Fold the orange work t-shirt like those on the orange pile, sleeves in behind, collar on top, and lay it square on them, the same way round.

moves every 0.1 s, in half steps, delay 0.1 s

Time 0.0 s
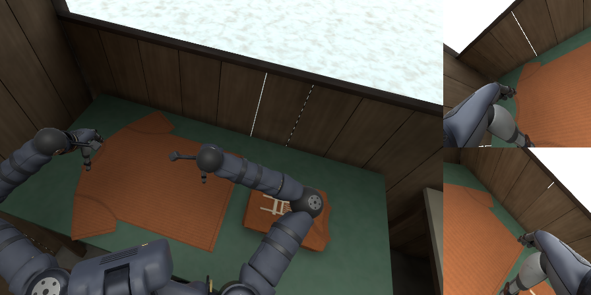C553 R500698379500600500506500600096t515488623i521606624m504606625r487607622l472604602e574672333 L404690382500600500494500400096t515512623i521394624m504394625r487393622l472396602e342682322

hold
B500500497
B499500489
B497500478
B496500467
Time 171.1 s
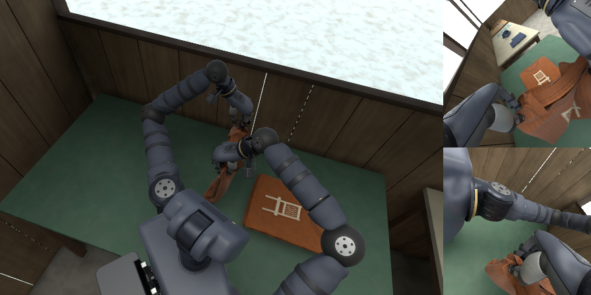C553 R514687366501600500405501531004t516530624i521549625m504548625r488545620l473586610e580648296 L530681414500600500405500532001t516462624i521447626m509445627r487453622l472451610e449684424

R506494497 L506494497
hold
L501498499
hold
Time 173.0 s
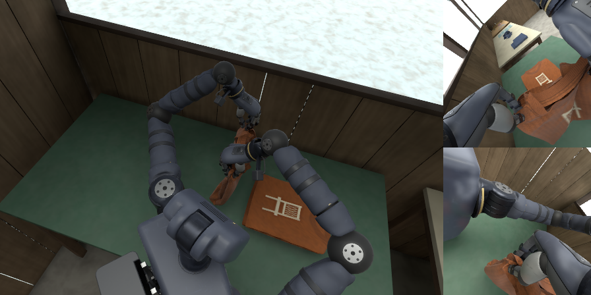C553 R521686364500600500405500531004t516530624i521550625m504548625r488545620l473586610e584649292 L537680412500600500405500531001t516462624i521447626m509445627r487453622l472451610e455683425

R517500492 L519500494
R517500492e508498488 L519498494
R520500492 L520500492
R520498492 L519500491
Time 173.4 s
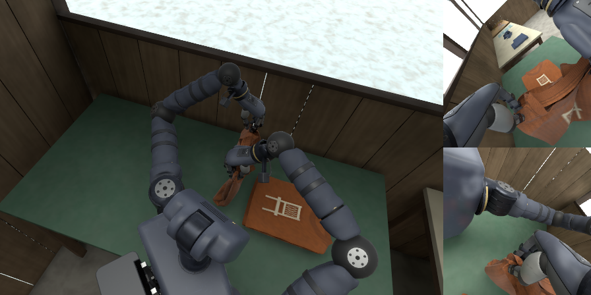C553 R524686363500600500405500531004t516530624i521550625m504548625r488545620l473586610e585649290 L540680410500600500405500531001t516462624i521447626m509445627r487453622l472451610e458683426

R519500491 L522500491e513494502
R520500492 L523500492
R523500492 L522500491
R522500491 L523500490
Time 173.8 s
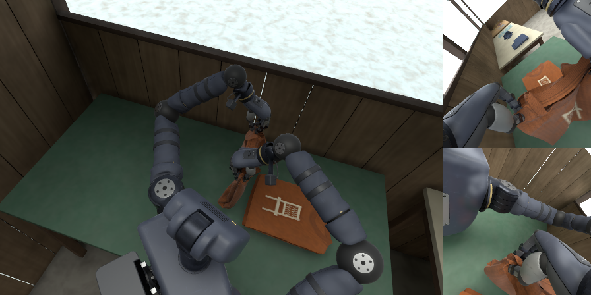C553 R529686361500600500405500531004t516530624i521550625m504548625r488545620l473586610e588650288 L545680409500600500405500531001t516462624i521447626m509445627r487453622l472451610e462682426

R522500491500498500500 L524500491
R524500491 L524500491
R524500491 L524502491
R523502490 L526506490
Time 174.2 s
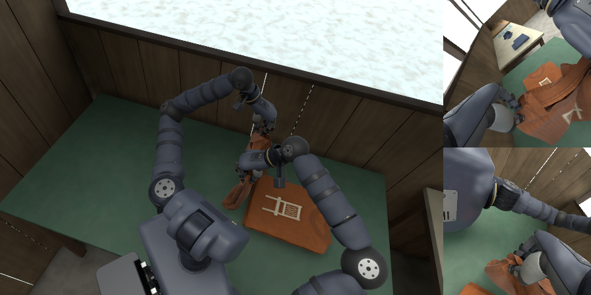C553 R534686359500600500405500530004t516530624i521550625m504548625r488545620l473586610e591652285 L550680407500600500405500531001t516462624i521447626m509445627r487453622l472451610e467682427

R524506491 L524508491
R524508491e509504483 L524510491
R524510491 L524510491
R524510491 L526512490
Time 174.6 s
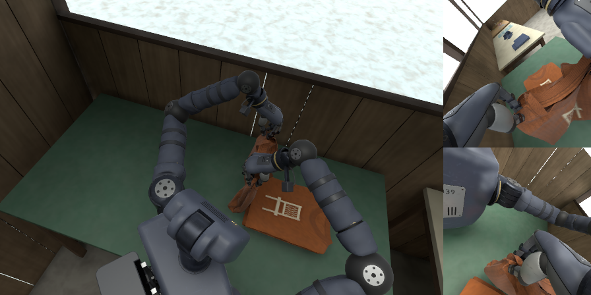C553 R539688357500600500405500530004t516530624i521550625m504548625r488545620l473586610e593653282 L556683405500600500405500531001t516462624i521447626m509445627r487453622l472451610e471682427

R524512491 L526512490
R526512490 L526512490e516496499
R526512490 L527512491
R524510491 L527510491
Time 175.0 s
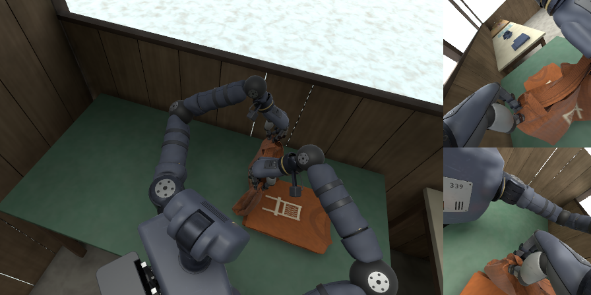C553 R545690355500600500405500530004t516530624i521550625m504548625r488545620l473586610e596655279 L562685403500600500405500531001t516462624i521447626m509445627r487453622l472451610e475682427

R524510491 L527510491
R524510491 L527508491
R527510491 L529508490
R527510491e508504485 L527510488
